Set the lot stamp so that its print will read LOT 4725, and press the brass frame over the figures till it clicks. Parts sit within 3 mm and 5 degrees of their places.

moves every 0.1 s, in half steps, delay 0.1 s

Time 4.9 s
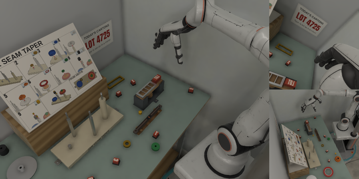C545 R537656468500600500437500578136t521485675i530648677m506649678r482650673l460647646e599589350

hold
Ri499500500m500497500
Ri497500500m500473498r500485502l500497502
Ri494500500m501438479r501441491l502469509
Ri493500499m502426446r502418458l509424494
Rm503449441r503434425l510416453
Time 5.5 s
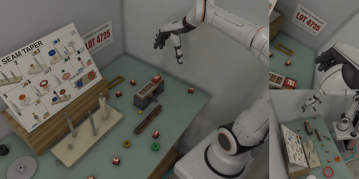C545 R537656468500600500437500578116t521484675i525648677m506596664r483603668l462622654e599589350

Rm502480461r502473443l505453435
Rm501496486r501495474l502490452
R500500500m500499491r501500496l500500485
Ri500501500m500500493r501500493l501500494
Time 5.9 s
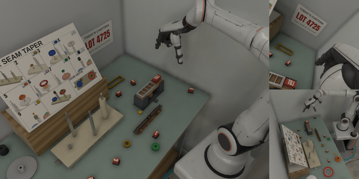C545 R537656468500600500437500578097t521484675i522643678m509562612r485556600l470555589e599589350

R504498498500506500500t500506501i500496500r500501494
R510496498500516500500t500511501i500490500
R515496495498526501500t500513501i500488500
R521496493499536503500t500513500i500489500
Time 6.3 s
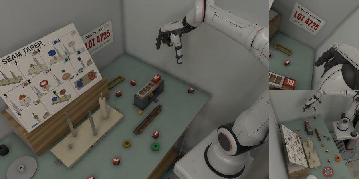C545 R538656468500600500443500582083t522494677i522635678m509562605r486557594l470555585e600590348

R523496494501540502500t500512500i500488500
R523496494500540500500t500512500i500489500
R522498494498540501500t500512500i500489500
R521500493498542501500t500511500i500488500
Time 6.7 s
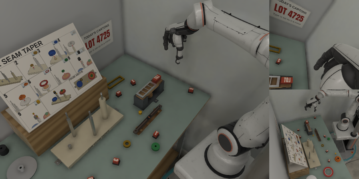C545 R543655467498600499466500594062t522508677i522621678m509562605r486557594l470555585e603590344

R523502492500544500500t500510500i500488500
R524502491501546502500t500510500i500488500
R526504490499548503500t500510500i500495500
R526506490498552501500t500510500i500495500
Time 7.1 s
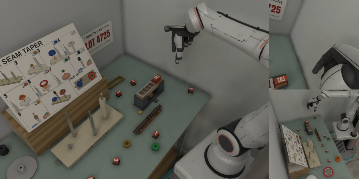C545 R547655466495600500499500600041t522522677i522606678m509562605r486557594l470555585e606591342

R525508488500554500500t500502500i500494499r500500499
R525510487501560502500t501515497i502479496m500500497r500500496l500501497
R526512486502562504500t499503500i499499500m500500501r500500499l500500499
R526514486501562502500t500510499i500494499m500500499r500500499
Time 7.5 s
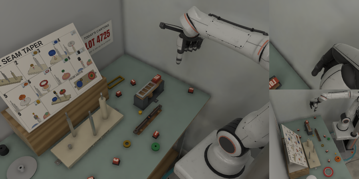C545 R553657463492600504546500589019t522536675i523590676m509562604r486557592l470556583e607591344

R526516486501564502500t499496501i498509501m500500502r500500502l500499502
R527516488502566504500i499506501
R529516491503564503500m500500501
R533516496503564503500
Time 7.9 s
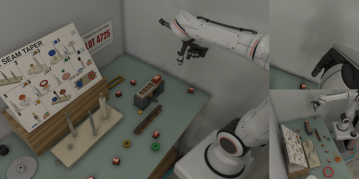C545 R560660460491599512582500557025t521534676i522599678m509562606r486557594l469555585e604590350

R536514501504564500500
R538514507504566500500
R540514510506564499500
R542514516506564499500
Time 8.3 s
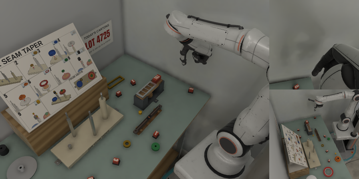C545 R567663462497598520599501513026t521533676i522600678m509562606r486557594l469555585e597588359

R542522520508562498500
R539534522505552498500
R526540514503534497500
R511538506
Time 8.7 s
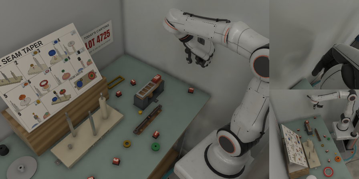C545 R576667466506597525597501474026t521533676i522600678m509562606r486557594l469555585e592588367

R502526499500502500500
R501512497
hold
hold
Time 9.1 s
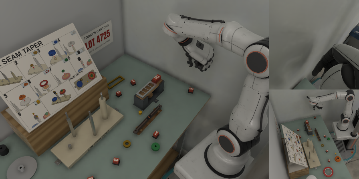C545 R577673466508597525595500468026t521533676i522600678m509562606r486557594l469555585e590589370

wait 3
R500502500
R500512500e500514500
R502526499e500530500
R502540499e500540500
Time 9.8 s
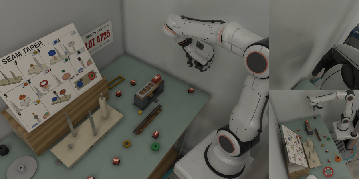C545 R577675466508597525595500468026t521533676i522600678m509562606r486557594l469555585e590590370

R502548499e499542503
R500552500e499542503
R500546500e498542501
R502540499e500542500
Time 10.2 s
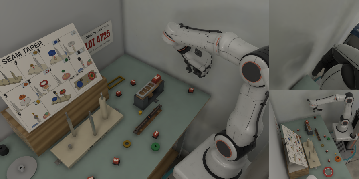C545 R577686467508597524595500468026t521533676i522600678m509562606r486557594l469555585e590601371

R502536499e501540497
R502538499e500540500
R499540498e500540500
R499538498e500540500
